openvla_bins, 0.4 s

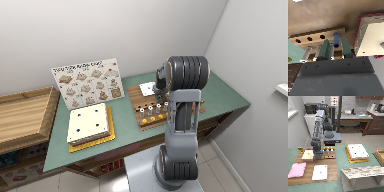R 109 4 787, 0 67 75, 95 -23 20, 32. Base. Camera 683, 0 -66 -75

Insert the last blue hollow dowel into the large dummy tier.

128 128 128 128 128 128 28 128 128 128
